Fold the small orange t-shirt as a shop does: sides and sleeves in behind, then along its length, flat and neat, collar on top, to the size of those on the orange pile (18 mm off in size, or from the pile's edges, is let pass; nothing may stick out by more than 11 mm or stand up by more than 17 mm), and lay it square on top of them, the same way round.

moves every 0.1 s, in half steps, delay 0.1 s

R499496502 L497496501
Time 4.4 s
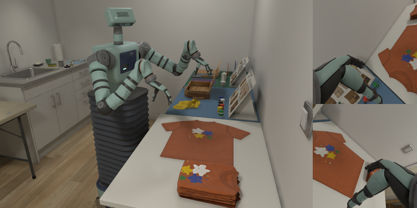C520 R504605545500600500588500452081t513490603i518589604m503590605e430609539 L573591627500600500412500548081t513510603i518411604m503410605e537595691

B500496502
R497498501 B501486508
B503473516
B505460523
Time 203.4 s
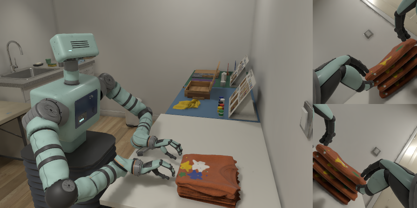C520 R510648448576565493563424483022t513522604i518557605m503557606e427620391 L520648484568565467437575518022t513478604i518443605m503444605e479636577

R484462501504500515500 L487462509504500515500
R489460499506500516500 L492460507506500516500
R493460497506500520500 L496460505506500520500
R498460495507500523500e513456486 L501460503507500523500
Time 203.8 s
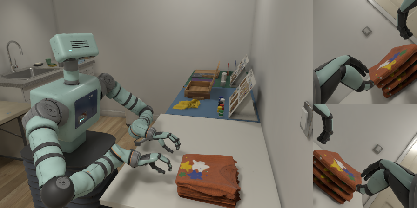C520 R507641447567574496572434480022t513522604i518557605m503557606e426615388 L517641485559575469427566521022t513478604i518443605m503444605e480634578

R501460494507500523500 L505460503507500523500
R501458494507500523500 L505460503507498523500e516486479
R501460494507500523500 L505460504507498523500
R503462495505500522500 L506460505506500520500
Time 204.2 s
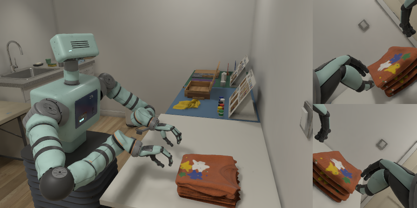C520 R507633446552585500583449477022t513522604i518557605m503557606e429605385 L518633486544586474417550523022t513478604i518443605m503444605e483632574

R505462494505500522500 L508462506506500520500
R505462494506500520500 L508464506504500520500
R505464494505500518500 L509466504505500518500
R507468494504500515500 L510468502504500515500
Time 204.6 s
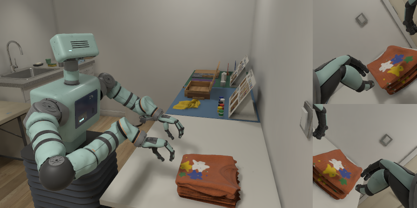C520 R507625444538592504590464475022t513522604i518557605m503557606e431595384 L520625487530592477410536525022t513478604i518443605m503444605e486630569

R510470493505500513500 L511470505505500513500e517478483
R510472493505500513500 L511472505505500513500
R510472493503500512500 L512472503503500512500
R507474494503500512500 L510474502504500511500
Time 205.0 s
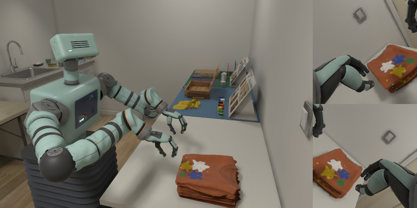C520 R510620443528596507593475474022t513522604i518557605m503557606e433589384 L522620487520596480407525526022t513478604i518443605m503444605e489626565

R504482497 L504482502
hold
hold
hold
R506498492499496497500 L510500507499502497500
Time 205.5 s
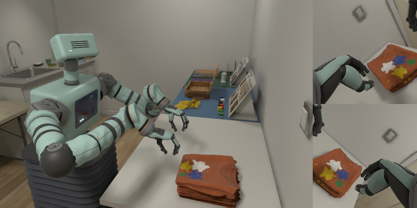C520 R510617442524597508594479474022t513522604i518557605m503557606e433585384 L523617487516597482406521527022t513478604i518443605m503444605e491623562

R513500482498492495500 L521502512498506495500
R515502476497492492500 L526502515496510494500
R515502476497492492500e483504490 L527502513497510492500
R518504475497490492500 L529502514497510492500
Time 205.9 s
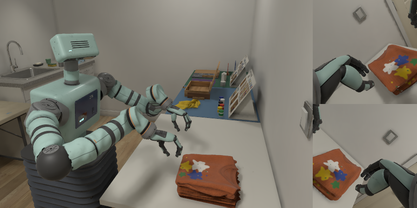C520 R513618438527596508595476479022t513522604i518557605m503557606e431587383 L528618489518596480408524530022t513478604i518443605m503444605e490623567

R519504474497490492500 L531504514497510492500
R520506472496488489500 L533506513498512490500
R523508471496486489500 L536508512496514489500
R525510470496486489500 L538510513496514489500
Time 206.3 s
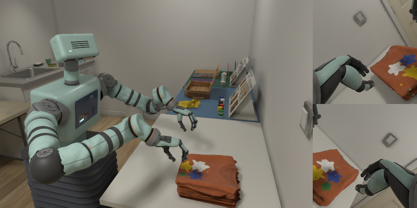C520 R518619432532594508594469487022t513522604i518557605m503557606e427588381 L535619492523595477412530537022t513478604i518443605m503444605e490623574

R528510469497486488500 L540512514497514488500
R530512468495486487500 L543512511495514487500
R532514469495484487500 L544514510495516487500
R535516472495484487500 L545516508495518487500
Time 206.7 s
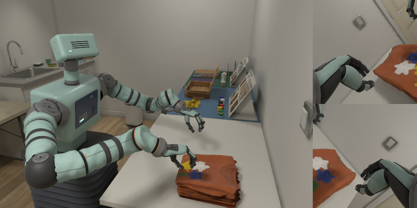C520 R525622425539592509592461499022t513522604i518557605m503557606e424591380 L545622494528592471420539546022t513478604i518443605m503444605e488623580

R538516476497484488500 L545516508495518487500
R537518478500482487500 L544518505493516486500
R537520478501482485500 L543520502491518487500
R536522479501482483500 L541522502490518489500
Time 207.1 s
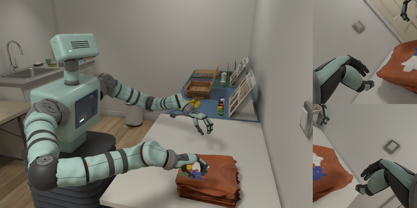C520 R534627419546588513587452511022t513522604i518557605m503557606e426593381 L555627495533587464431548554022t513478604i518443605m503444605e488622583

R535522481501484483500 L540522499490516489500
R535522481502486486500 L538522498490516489500
R533520480502486486500 L536522499492516489500
R532516479500486487500 L535522501492516489500
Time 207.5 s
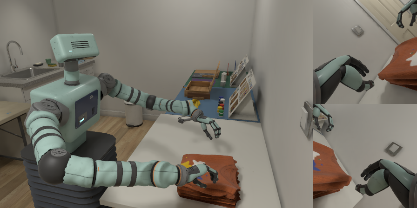C520 R543633415554582521579443521022t513522604i518557605m503557606e434587384 L565632495535582454443557559022t513478604i518443605m503444605e489619584

R528520487501486489500 L533520500492512489500
R525522490502488490500 L532518497493510490500
R522522490501490489500 L525518494493512490500
R519520491500490491500 L520518494493512490500
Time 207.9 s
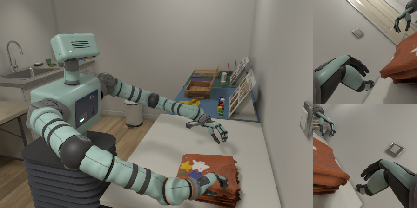C520 R550637411559576528571435529022t513522604i518557605m503557606e444585392 L573638494535576446453564561022t513478604i518443605m503444605e492617579

R519518493502490492500 L520516494494510493500
R520516494502492492500 L519516493496508494500
R517514497499492493500 L516516494496508494500
R507508499500496496500 L506506496
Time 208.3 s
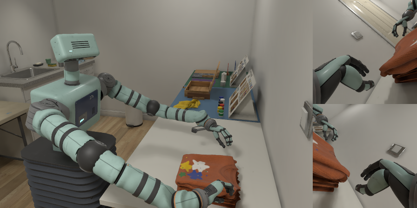C520 R556642409561572533564431534022t513522604i518557605m503557606e452594402 L579642493535572440462569561022t513478604i518443605m503444605e491622566

R499498502 L498498499499500497500
hold
hold
hold
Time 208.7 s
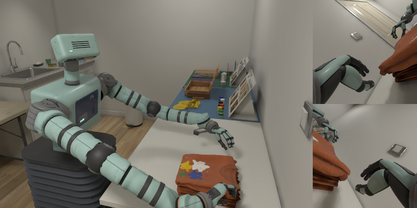C520 R557643409561571535562429535022t513522604i518557605m503557606e455599407 L580644492535570438465571561022t513478604i518443605m503444605e491622562

hold
hold
R492496503
hold
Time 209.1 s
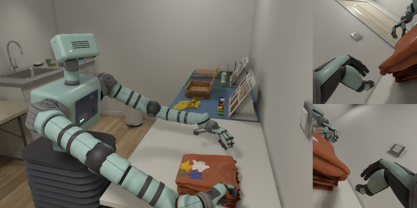C520 R557644409562571535562429535022t513522604i518557605m503557606e455599407 L580644492535571438464571561022t513478604i518443605m503444605e492622562

hold
hold
R494494504
L496494503
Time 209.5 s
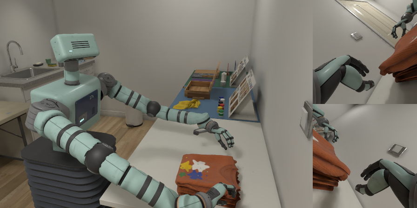C520 R557644409562571534562429535022t513522604i518557605m503557606e454599406 L580644492535571438465571561022t513478604i518443605m503444605e492622562

R495492502e499498488 L495492502e507506508
Re497496474 Le510518516
Re496496467 L497494501e513528519
R497492501e496498467 Le516530523
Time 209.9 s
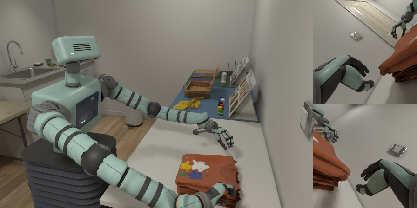C520 R557643409562571534562429535022t513522604i518557605m503557606e453598402 L580643492535571438464571561022t513478604i518443605m503444605e492624565

Re496500467 Le519530526
Re497504470 Le520530527
Re497508474 Le522528524
Re498510477 Le521524521
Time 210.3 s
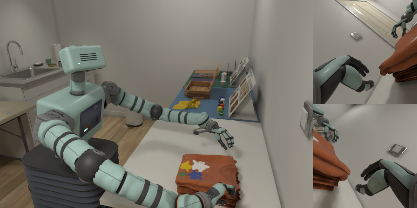C520 R557643409562571534562430535022t513522604i518557605m503557606e451597394 L580644492535571439464571561022t513478604i518443605m503444605e496631572

R496494503e500512482 L497494501e520520518
Re501512487 Le518518513
R497498501e504512491 L496496503e514516509
Re506510496 L495498502e510512502
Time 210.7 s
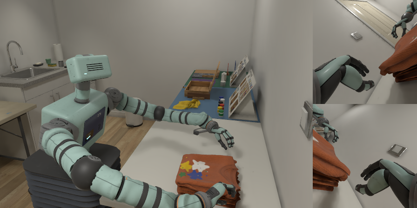C520 R557643409562571534562429535022t513522604i518557605m503557606e450599389 L580644492535571438464571561022t513478604i518443605m503444605e500636578

Le506508496
L497496501
hold
hold
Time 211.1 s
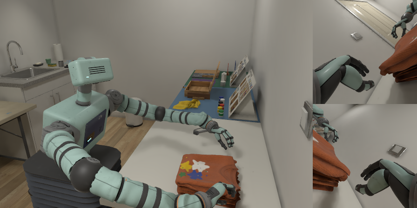C520 R557643409562571534562429535022t513522604i518557605m503557606e449599387 L580643492535570438465571561022t513478604i518443605m503444605e501637579

R496500503 L497498501500502500500t500501500i500499500m500499500
R497498507501496498500t500496500i500504500m500504500 L495498497498504499500t500504500i500496500m500496500
R497498512502494496500 L493498492496506498500
R495498515504492495500 L492500489495508497500
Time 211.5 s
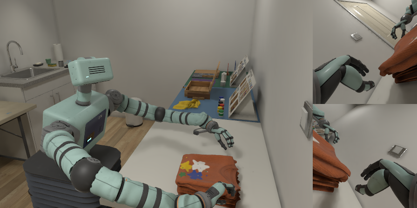C520 R557643410562570536560429536026t513520604i518559605m503559606e450599387 L580643492534570437466572561027t513480604i518441605m503441605e501637579

R496498518504492495500 L490500489495508497500
R497498521505490494500 L489498486493510497500
R496496522505488494500 L490498484493512497500
R496496522505488494500 L491500482493512497500
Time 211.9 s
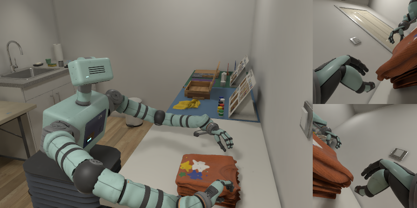C520 R556643414562566543555425537030t513518604i518561605m503561606e451602388 L578644488531566431472575560030t513482604i518439605m503440605e500641574

R497496525506486492500 L489498482491512496500
R495496524506488492500 L488498483490512498500
R493496523505488494500 L488498483492512498500
R496496522503488493500 L489498486493510497500
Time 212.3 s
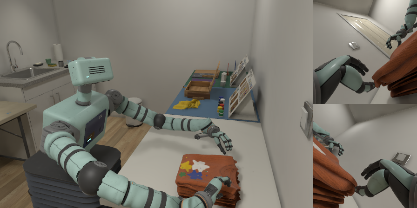C520 R556643419561561551547421538030t513518604i518561605m503561606e453604390 L576644484525561425480579557030t513482604i518439605m503440605e500644568

R498498519503490493500 L490498489493510497500
R497498516504492495500 L492498489495508497500
R496496514504494497500 L493498492496506498500
R496496509 L494498495498504499500
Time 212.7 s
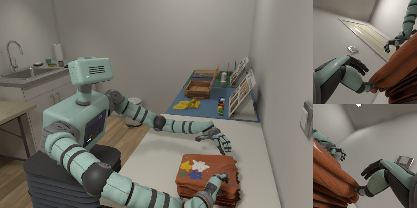C520 R556643423559557557541418539030t513518604i518561605m503561606e455607392 L575644481521557420485582555030t513482604i518439605m503440605e500645563

hold
hold
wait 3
R499496502
hold
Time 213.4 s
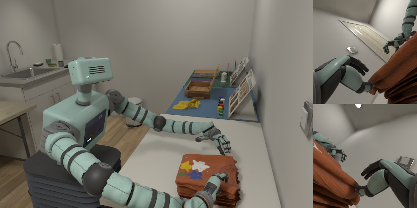C520 R556642424559556558540417539030t513518604i518561605m503561606e456608393 L574644480520556420486583554030t513482604i518439605m503440605e500645562

hold
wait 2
R498498504501500498500 L498498499
R501500507 L499500497
R503504508 L500502496
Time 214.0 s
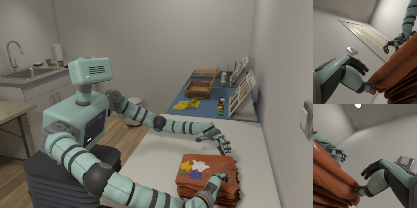C520 R556643424559556558540417539030t513518604i518561605m503561606e456608393 L574645480520556420486583554030t513482604i518439605m503440605e500644561

R503504508 L501504494
R502504510 L499504493
R504504511 L500502491
R506504511 L501502489
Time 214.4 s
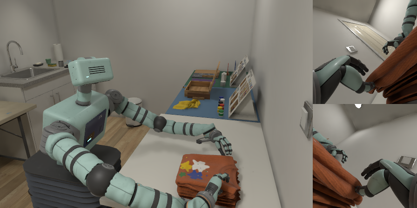C520 R557644426559556558540417539030t513518604i518561605m503561606e457610394 L575646478520556420486583554030t513482604i518439605m503440605e500644559

R506502511 L499500488
R506502511 L498500490
R504500511 L499500493
R502500510 L499500493
